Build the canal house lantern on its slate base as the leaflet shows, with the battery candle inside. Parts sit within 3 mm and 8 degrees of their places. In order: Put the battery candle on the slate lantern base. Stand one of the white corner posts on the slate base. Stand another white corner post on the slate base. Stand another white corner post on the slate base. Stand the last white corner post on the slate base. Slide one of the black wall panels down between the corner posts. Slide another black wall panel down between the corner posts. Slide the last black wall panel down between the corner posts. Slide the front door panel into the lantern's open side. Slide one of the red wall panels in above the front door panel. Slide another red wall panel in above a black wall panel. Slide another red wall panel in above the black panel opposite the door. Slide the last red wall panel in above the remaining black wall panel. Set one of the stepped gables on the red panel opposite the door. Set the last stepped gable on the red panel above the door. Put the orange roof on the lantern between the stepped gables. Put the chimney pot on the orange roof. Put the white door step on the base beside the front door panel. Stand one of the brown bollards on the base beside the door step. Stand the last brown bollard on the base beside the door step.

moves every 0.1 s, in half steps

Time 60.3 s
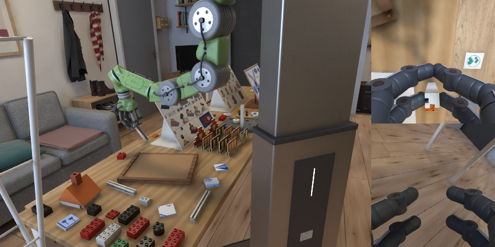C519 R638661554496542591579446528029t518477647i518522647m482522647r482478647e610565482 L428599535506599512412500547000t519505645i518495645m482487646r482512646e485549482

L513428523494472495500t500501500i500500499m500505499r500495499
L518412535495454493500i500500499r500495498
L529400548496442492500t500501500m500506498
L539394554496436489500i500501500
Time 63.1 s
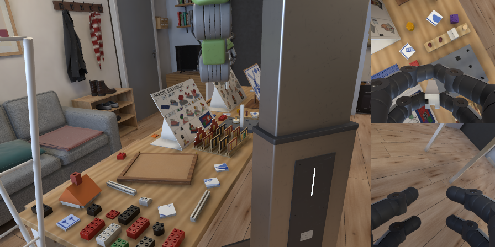C519 R638661554496542591579446528029t518477647i518522647m482522647r482478647e610565482 L558545601529592525558503419000t519505643i518495643m482487646r482512646e529512514

Re498502499 L570612514470462487500t500504501i500497502m500505499r500495499e530538536
L562618515470464489500i500496502
L553616516472468491500r500494498
L544614515473470492500t500496499i500505498m500512495r500488495
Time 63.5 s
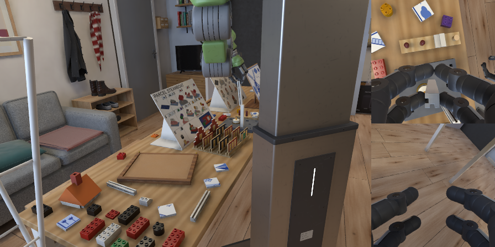C519 R638661554496542591579446528029t518477647i518522647m482522647r482478647e609566482 L573570605532594511577481439001t519509644i518492645m482486647r482513647e535516523

L530588513479476494500t500486493i500519489m500525487r500475487
L518562509487484497500t500478488i500531480m500536478r500464478
L508542503494492498500t500482490i500525484m500533482r500467481
L500530500t500490495i500516491m500524489r500476488
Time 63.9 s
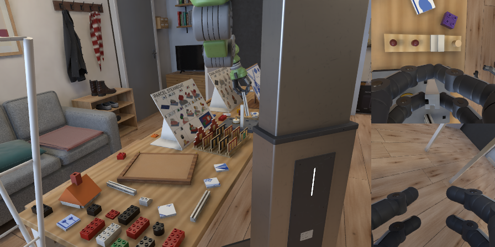C519 R638661554496542591579446528029t518477647i518522647m482522647r482478647e609566482 L579585607533594504583472452000t519505643i518495643m482487646r482512646e539516530

L497516498t500497498i500506497m500514494r500485494
Lt500504502i500497502m500505499r500495499
Lt500504501i500496501
Li500497501r500494498
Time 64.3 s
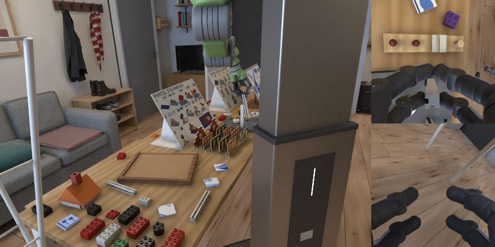C519 R638661554496542591579446528029t518477647i518522647m482522647r482478647e609566482 L578587607534594504583472452000t519509645i518493645m482486647r482513647e539517530

Lt500496498i500505498m500512495r500488495
Lt500485493i500519490m500525488r500475487
L495498496t500477487i500531480m500536478r500464477
L494498495t500482490i500525484m500533481r500467481
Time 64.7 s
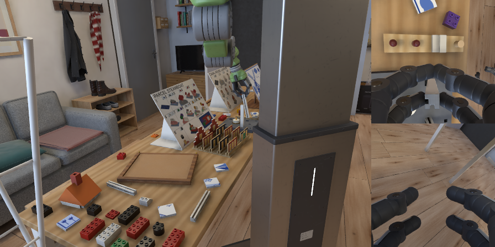C519 R638661554496542591579446528029t518477647i518522647m482522647r482478647e609566482 L578587607534594504583472452000t519505643i518495643m482487646r482512646e538517530

Lt500490494i500516491m500524488r500476488
Lt500497498i500506497m500514494r500486494
Lt500504502i500497502m500505499r500495499
Lt500504501
